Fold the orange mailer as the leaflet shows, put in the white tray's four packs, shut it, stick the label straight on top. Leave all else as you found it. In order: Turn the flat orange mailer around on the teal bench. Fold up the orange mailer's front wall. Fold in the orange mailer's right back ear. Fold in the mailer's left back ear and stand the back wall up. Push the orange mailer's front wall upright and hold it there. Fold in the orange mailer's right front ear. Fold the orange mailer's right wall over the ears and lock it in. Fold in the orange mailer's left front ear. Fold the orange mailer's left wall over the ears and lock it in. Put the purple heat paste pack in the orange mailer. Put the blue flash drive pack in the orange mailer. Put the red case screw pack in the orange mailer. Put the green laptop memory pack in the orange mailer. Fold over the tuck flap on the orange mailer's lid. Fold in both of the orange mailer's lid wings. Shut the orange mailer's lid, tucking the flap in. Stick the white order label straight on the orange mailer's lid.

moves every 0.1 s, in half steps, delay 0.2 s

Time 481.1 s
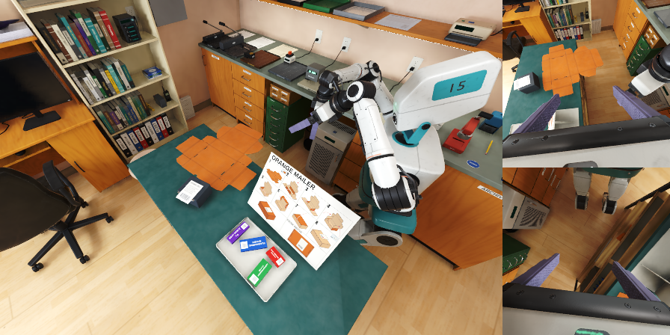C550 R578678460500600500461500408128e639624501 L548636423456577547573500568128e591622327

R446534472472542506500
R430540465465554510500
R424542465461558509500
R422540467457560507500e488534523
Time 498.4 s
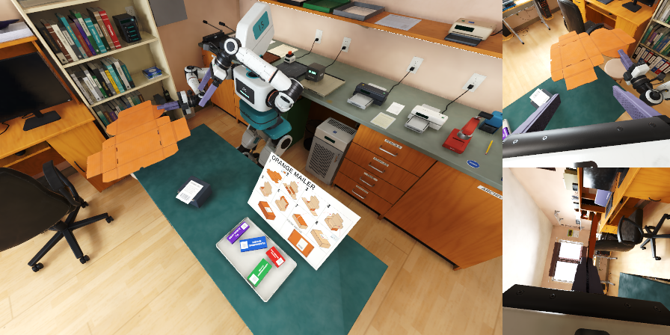C550 R364675504408500461500600500002e394670599 L440636471437577486478499597128e544622461

B502501533
B502500527
R498500502 L498500500 B502499520
L498500502 B501500514
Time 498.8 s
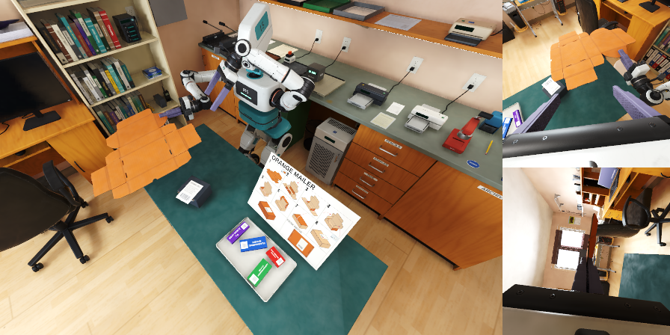C550 R371675488413500451500600500002e391670585 L450636463439577480468499595128e555622464

L498500502 B500500507
R500498500
hold
hold
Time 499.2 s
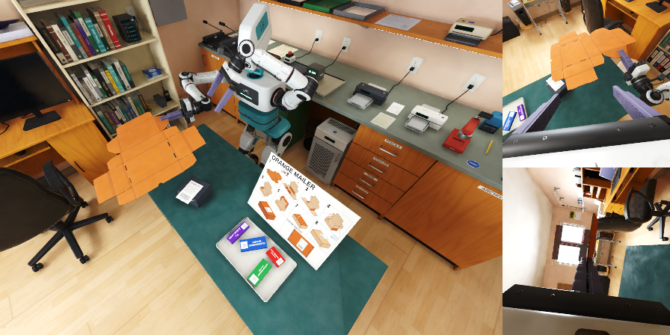C550 R373675484414500449500600500002e391670582 L453636461440577478465499594128e557622465

hold
hold
hold
R502500496498494500500 L502504502500504502496
R507500492498486500500 L506506504500510504486
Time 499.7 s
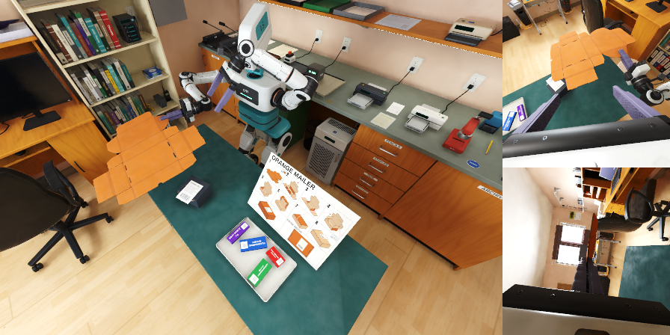C550 R373675485414500449500600500002e391670583 L452636462440577478465500594128e557622465

R511500489500476500500 L508510507501516508500
R515502485500468502500 L507514509501520510477
R517502483498464502500 L509516511501522510500
R517504481498464500500 L511516511501522510491
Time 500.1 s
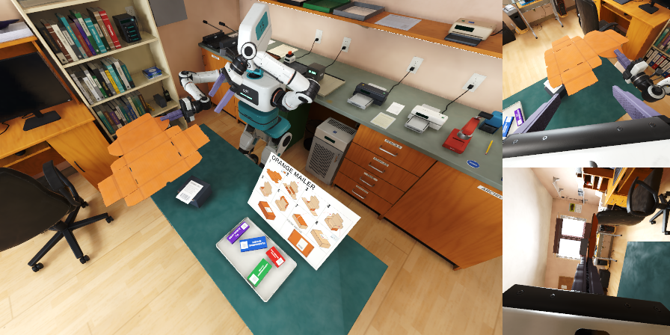C550 R375675482424500434500600500002e388670591 L454638463434573485475498597105e562627461

R517500481498464500500 L511516511501522510500
R517500481500464500500 L509514509501522510491
R517502481500464500500 L509516511501522510500
R517502481498464500500e499500544 L509516511501522512490
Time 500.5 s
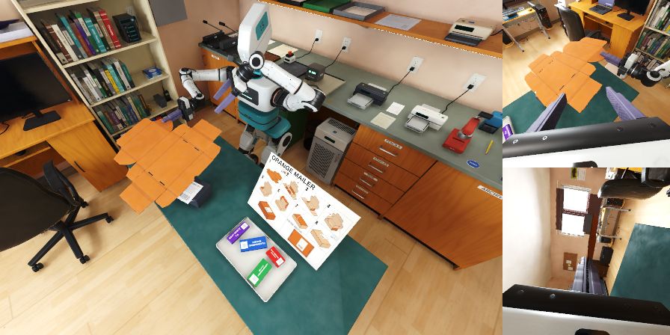C550 R378676478443500418500600500002e387671604 L456641465427568495490496599087e568636457

R517502481498464500500 L509516509501522512500
R517502481498464500500 L509514509501522510491
R517502481498464500500 L509516511501522510500
R517502485500464500500 L509516511501522510491
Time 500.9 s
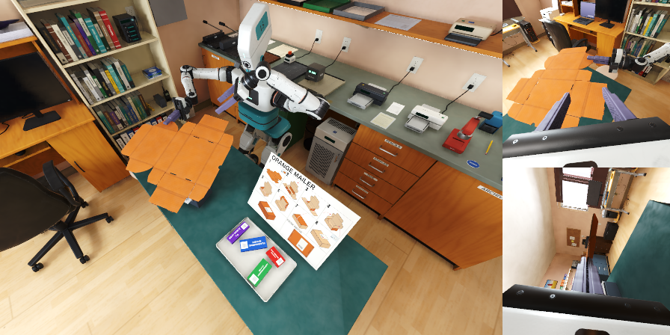C550 R383677474472499404499600500002e387672612 L458645467421561510509495599068e574644454

R519502489500464500500 L509514509501522510500
R518502493498464498500 L509516509501522510491
R516502497498464498500 L509516511501522510500
R514504499500464500500 L511516511501522510490
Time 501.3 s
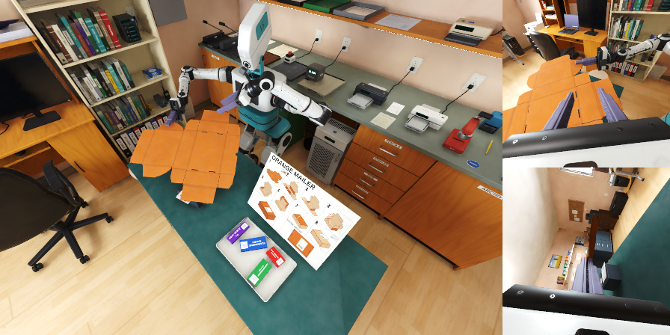C550 R386677471497500400499600500002e387677614 L460648469420556522523496597051e578652453

R514502503498466500500 L509514509501522510500
R514502505498466498500 L509514509501520510493
R514502507498466498500 L509514509501518508500
R513502509498464498500 L507514509501518508497
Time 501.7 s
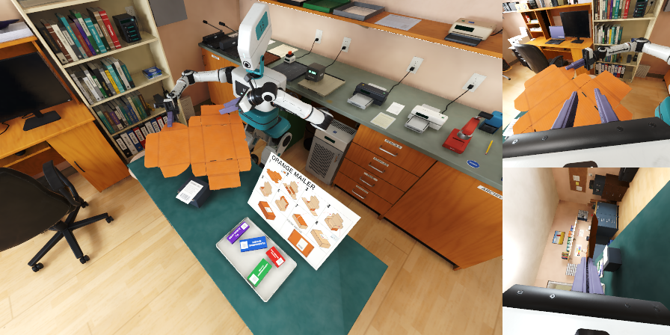C550 R389678472529500404500600500002e387682610 L462652471420548537541498591033e580658452

R513504509500464498500e500494446 L506510506500514506500
R513502509500466500500e502490442 L504506504500510504500
R514500507500470500500
R510502507500476498500
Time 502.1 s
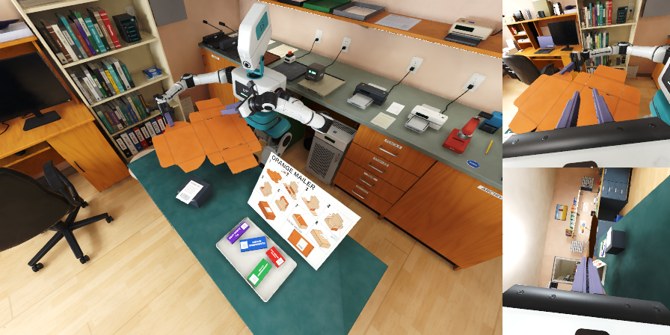C550 R392679474555500416500600499002e387682598 L464654473423544545550500586030e581660452

R508502505500482498500 L500502500
R504502504498488500500 L500504502
R496508504496494504500 L497518508
R486516505494498506500 L493536516
